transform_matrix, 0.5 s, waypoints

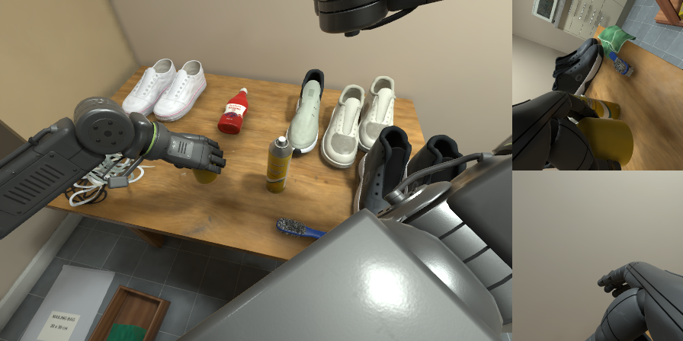R 470 -354 442, 94 3 -33, 8 -99 15, 81, tips 13 -10 103, 18 89 104, 3 90 105, -11 90 102, -24 88 86. L 413 -96 157, 31 -26 -91, 65 76 0, 45, tips 14 -11 105, 17 -69 105, 3 -69 105, -11 -63 102, -23 -66 92. Camera 114 -40 543, 49 -31 -82, -54 -84 0
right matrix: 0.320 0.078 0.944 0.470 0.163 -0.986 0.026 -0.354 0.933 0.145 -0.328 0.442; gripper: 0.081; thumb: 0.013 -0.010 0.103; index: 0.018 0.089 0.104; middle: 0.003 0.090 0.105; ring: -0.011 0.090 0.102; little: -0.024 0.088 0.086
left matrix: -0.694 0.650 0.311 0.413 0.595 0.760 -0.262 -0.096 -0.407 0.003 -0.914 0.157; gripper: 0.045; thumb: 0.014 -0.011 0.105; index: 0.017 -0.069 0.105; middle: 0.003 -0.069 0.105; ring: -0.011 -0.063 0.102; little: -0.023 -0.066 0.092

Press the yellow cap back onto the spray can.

right matrix: 0.319 0.079 0.945 0.470 0.164 -0.986 0.027 -0.354 0.934 0.146 -0.327 0.442
left matrix: -0.545 0.802 0.244 0.383 0.730 0.598 -0.332 -0.200 -0.412 -0.003 -0.911 0.239; gripper: 0.030; thumb: 0.015 -0.043 0.096; index: 0.017 -0.050 0.102; middle: 0.004 -0.058 0.102; ring: -0.011 -0.061 0.102
